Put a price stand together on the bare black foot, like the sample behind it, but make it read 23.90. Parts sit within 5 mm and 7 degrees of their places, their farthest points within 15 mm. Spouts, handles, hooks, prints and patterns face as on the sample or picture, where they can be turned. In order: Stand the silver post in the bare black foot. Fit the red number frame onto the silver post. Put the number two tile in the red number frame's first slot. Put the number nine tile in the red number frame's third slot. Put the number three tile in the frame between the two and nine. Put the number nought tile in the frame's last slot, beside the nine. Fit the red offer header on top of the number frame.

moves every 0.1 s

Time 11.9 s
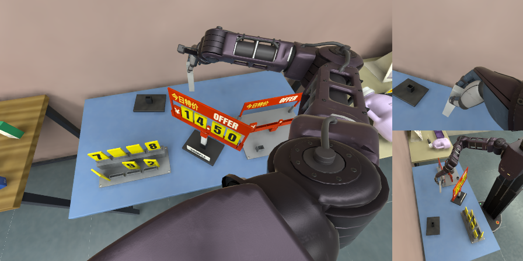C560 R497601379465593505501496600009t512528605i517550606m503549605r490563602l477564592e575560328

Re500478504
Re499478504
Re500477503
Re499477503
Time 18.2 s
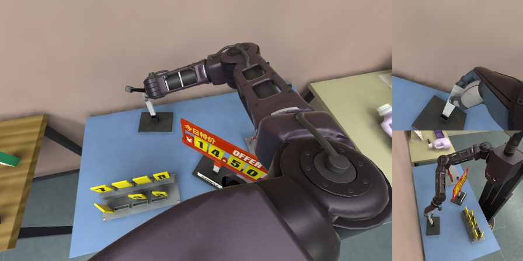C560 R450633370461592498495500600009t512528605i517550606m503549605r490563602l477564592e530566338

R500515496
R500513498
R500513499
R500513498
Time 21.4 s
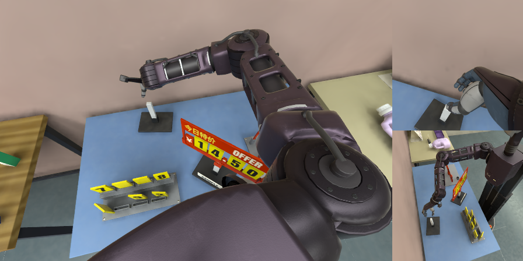C560 R451618370461592498495501600034t512516605i517562605m503563605r490563602l477565592e533559339

R499441499e510467504
R500443499500499499500e507467503
R501447498500499499500e508470502
R506452497
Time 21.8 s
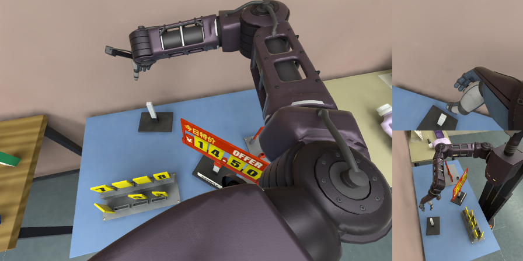C560 R451596370461592497494501600034t512516605i517562605m503563605r490562602l477564592e536546341

R512457496500499500500
R519466495
R526473493500499500500
R533481492500498499500e534488494
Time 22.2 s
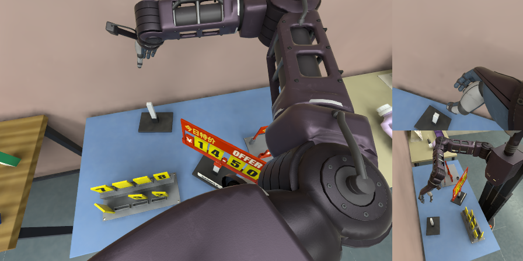C560 R460583368461592497493501600034t512516605i517562605m503563605r490562602l477564592e545539340

R540487490e541491491
R546494489e548496487
R551500488500499500500
R553504488500498500500
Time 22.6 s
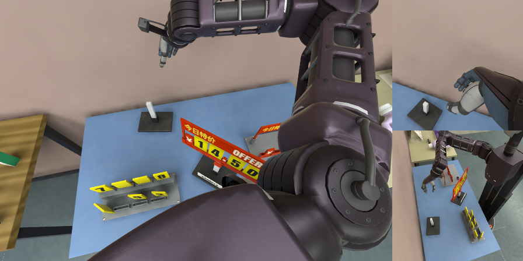C560 R479580364461592496491500600034t512516605i517562605m503563605r490562602l477564592e563536335

R554506488500498499500
R555508487
R556508487500499499500
R556508488500498499500
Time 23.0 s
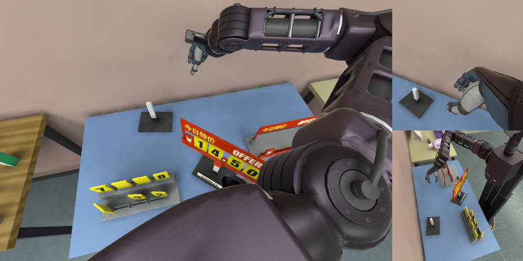C560 R502583360462592496489500599034t512516605i517562605m503563605r490562602l477564592e585541322

R555508488
R554509488500498499500
R553510487
R553512487500499499500
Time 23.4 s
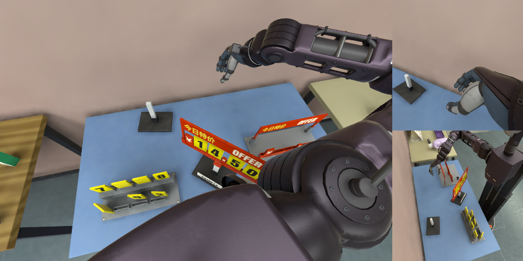C560 R525587355463593495487500599034t512516605i517562605m503563605r490562602l477564592e602546303

R553513488500499499500
R552515488500498499500
R552517487e514506449
R552520487500498499500e510506452
